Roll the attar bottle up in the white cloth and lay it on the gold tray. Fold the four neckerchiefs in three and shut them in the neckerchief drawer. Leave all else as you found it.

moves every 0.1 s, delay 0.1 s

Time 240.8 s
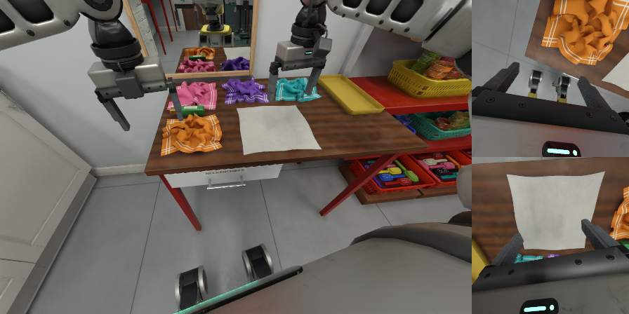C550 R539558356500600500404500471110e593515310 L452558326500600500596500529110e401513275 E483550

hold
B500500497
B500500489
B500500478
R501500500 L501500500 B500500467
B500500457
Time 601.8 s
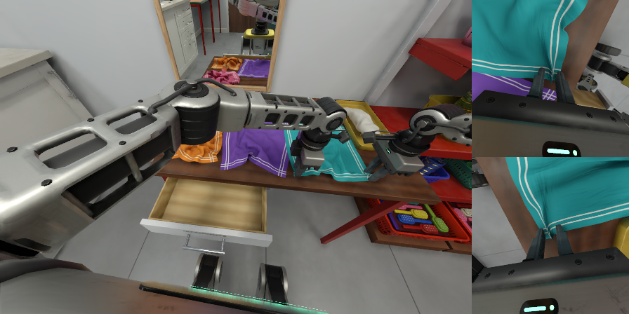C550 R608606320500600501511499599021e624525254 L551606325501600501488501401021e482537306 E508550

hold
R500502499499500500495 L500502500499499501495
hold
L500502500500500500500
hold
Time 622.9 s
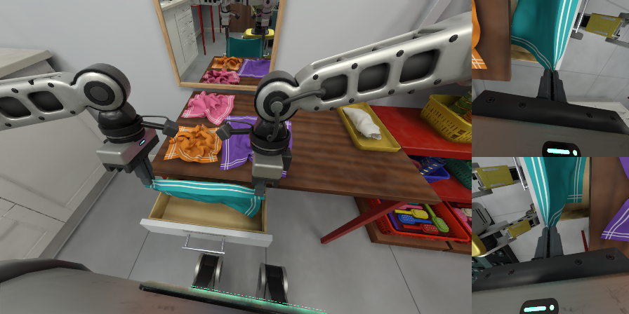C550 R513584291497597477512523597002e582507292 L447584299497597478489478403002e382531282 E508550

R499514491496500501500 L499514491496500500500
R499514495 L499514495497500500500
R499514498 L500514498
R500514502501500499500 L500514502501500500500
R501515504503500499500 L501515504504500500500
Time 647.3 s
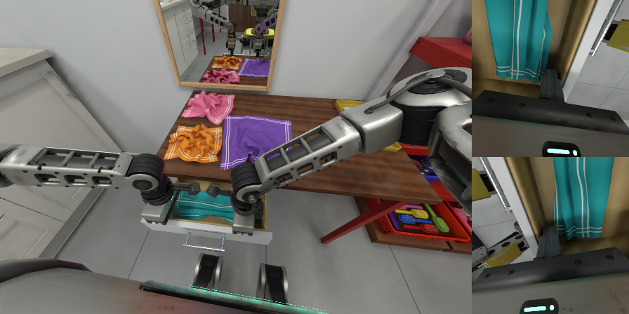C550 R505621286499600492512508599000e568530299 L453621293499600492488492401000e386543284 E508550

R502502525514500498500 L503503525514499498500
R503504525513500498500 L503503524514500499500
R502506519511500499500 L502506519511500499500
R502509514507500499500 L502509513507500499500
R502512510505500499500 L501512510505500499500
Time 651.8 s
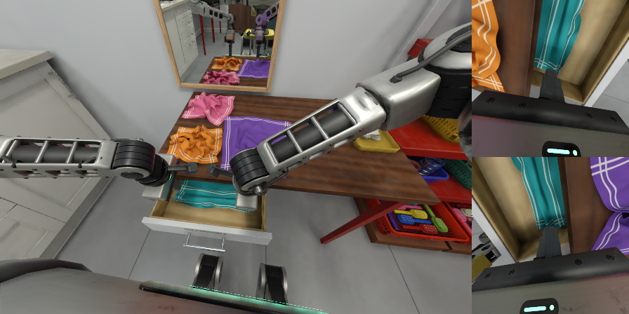C550 R509612306504595530511470595000e566520299 L454612313503595530489530405000e384541282 E508550

R506527512511500499500 L498527513511500498500
R504524511509500499500 L499524511509500499500
R502521509507500499500 L500520509507500499500
R502518508505500499500 L500517508505500499500
R501515507504500500500 L501515507504500500500
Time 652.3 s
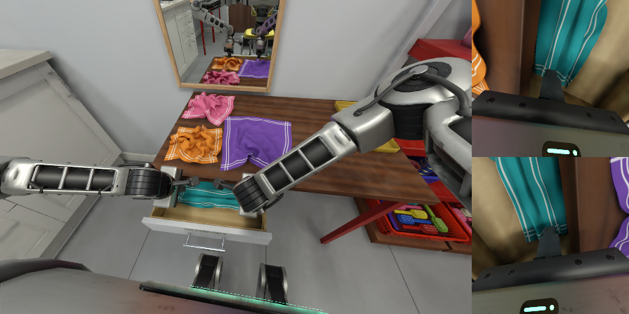C550 R511624312505590544510456589000e563530300 L454624318506589544490545411000e385547281 E508550

R501514507503500500500 L501514507503500500500
R500512505503500500500e494508500 L500512506502500500500
R501509504 L500510504502500500500
R500505502501500500500
hold
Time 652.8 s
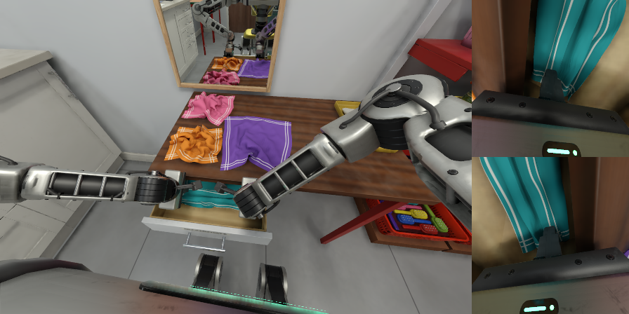C550 R511630314505588548510452587000e561534300 L454630321505588548490548413000e387550282 E508550

hold
L500501501
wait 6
R500500495497500500500 L499501495497500500500
R499501490493500501500 L499502490493500500500
R498502487490500501500 L499502487490500501500
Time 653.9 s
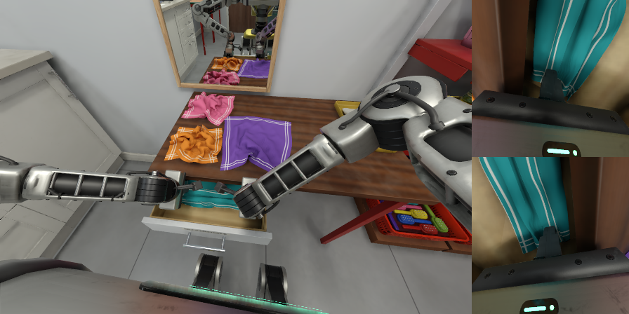C550 R511629314506588547510453588000e561533300 L454630321505588547490547412000e387550282 E508550

R498502487488500501500 L499503486488500501500
R498502487486500502500 L498503487486500502500
R499502488487500502500 L498503487486500502500
R499502488490500501500 L498503487490500501500
R498502488494500500500 L498503487493500500500
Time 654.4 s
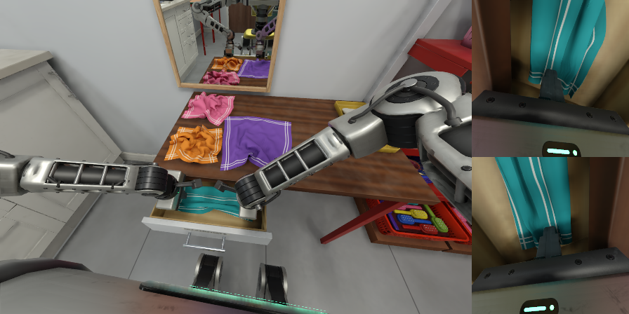C550 R510630307503596527511473596000e564532299 L453630314503596527489527405000e387548284 E508550

R498501487496500500500 L498502486495500501500
R498501486497500501500 L498502486e499498500
R499502487497500501500 L498503487497500500500
R499501489497500500500 L498502489496500500500
R499496491496500500500e499496500 L498498491495500501500
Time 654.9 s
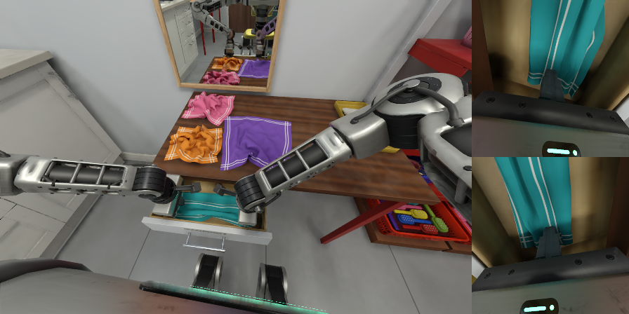C550 R509630301502598519512481597000e565533299 L453630308503598520488520403000e387547284 E508550

R499491493495500501500e502492500 L499493492495500501500
R499487496494500501500e505489500 L500487494494500501500
R500485495493500501530e505488500 L500484494493500501530
R499487490493500501500e504491500 L499486491493500501500
R498492486494500501500e503497500 L498492487494500501500
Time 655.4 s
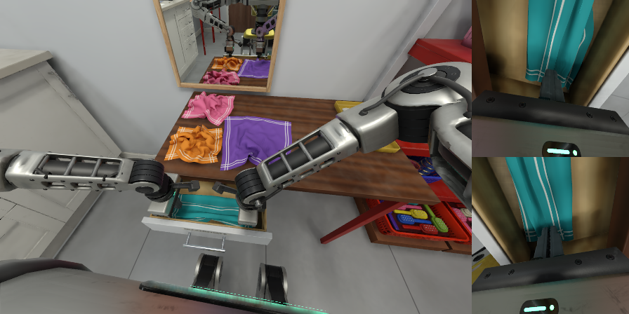C550 R509624296501600508512492599030e567527299 L452625303501600508488508401022e386544284 E508550

R499497490496500500500e502501500 L499497490496500500500
hold
R500500500
L500500500
hold
hold
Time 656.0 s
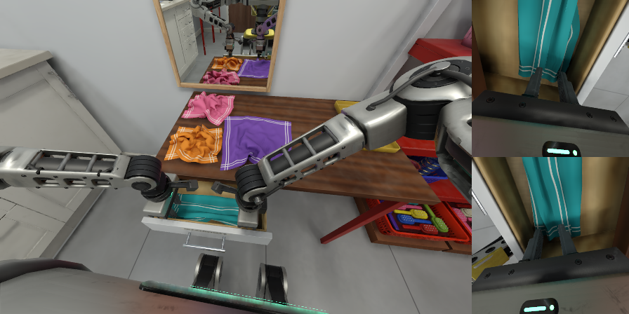C550 R509623293500600503512497599030e567528299 L452623300501600504488504401030e385543283 E508550

hold
hold
hold
L500499500
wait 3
R500505501502500500492 L500505501502500500494
R500510503504500500488 L500510501503500500490
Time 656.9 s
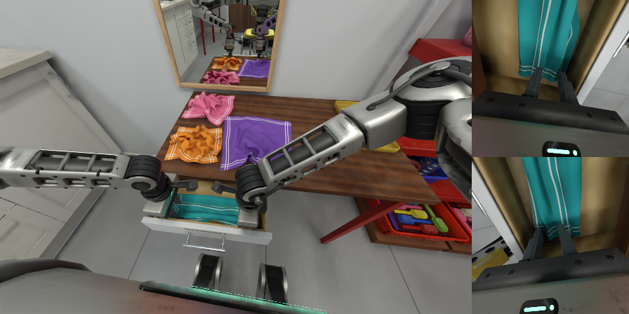C550 R508623293500600504512496599030e567528299 L452623300501600504488504401030e385543283 E508550

R500512503 L500513501503500499500
R501512502503500499500 L500512502503500499500
R500511502 L500511501
R500510501 L500510500
R501510500 L499510500
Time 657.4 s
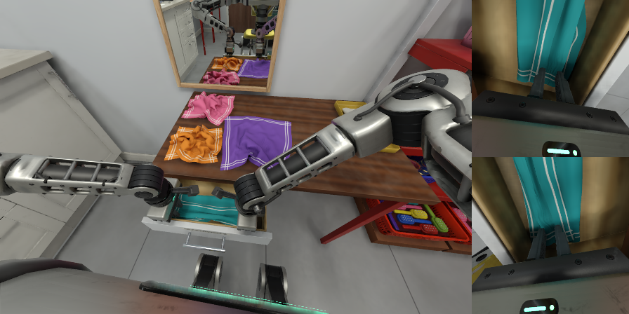C550 R509630294501600509512491599018e565532299 L452629301501600508488509401020e386546283 E508550

R500508500 L500509500
L500505500
hold
hold
R500505501500500501503 L500505501500500500504
R500505501500500501507 L500505502500500500508
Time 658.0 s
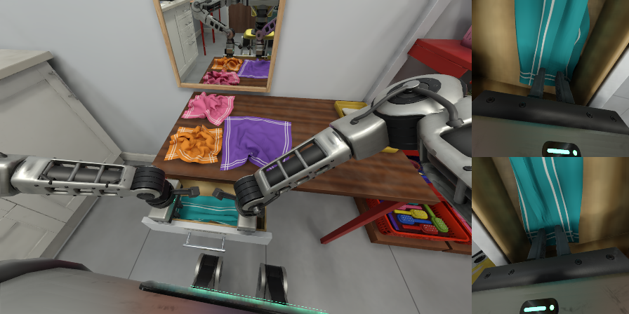C549 R509631295502600509512491599018e565533300 L452631301501600508488508401020e386547283 E508550

R500505501499500500500 L500505502
R500505501499500500505 L500506501500499500506
R500505502 L500506502
R501505502499500501505 L500506502499500499506
R501505503 L500506503499500499500
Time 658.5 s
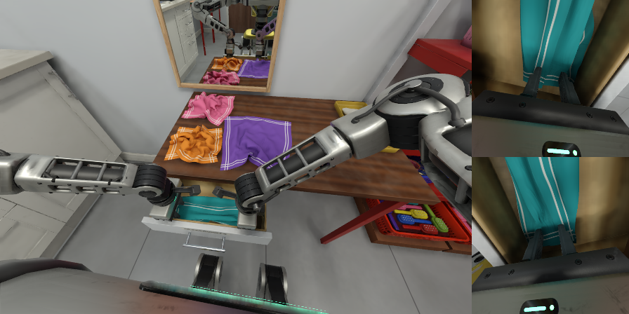C549 R509631296501600508512492599029e565533300 L452630302500600508488508401034e387547284 E508550

R501505503500500500506 L500506503499500500505
R501505504500500500500 L500505504
R501505503500500500505 L500505504500500500506
R501505504 L500505505
R501505503500500500505 L500505504500499499506
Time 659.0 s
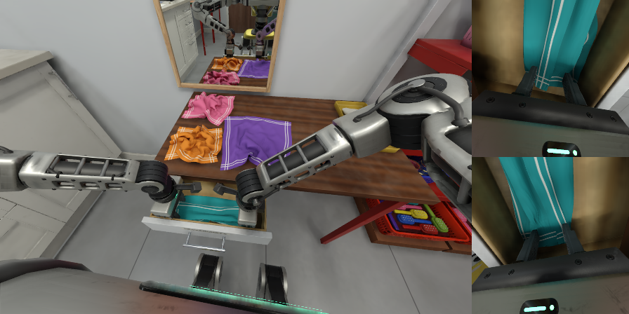C549 R509630297501600506511494599044e566533299 L452630303500600506488506401049e388547285 E508550

R501505504 L500505505
R501505503501500500504 L500505504501500500505
R501504504 L500505505502500500500
R501504503503500500505 L500504504503500499504
R501503504505501499500 L500504505505500499500
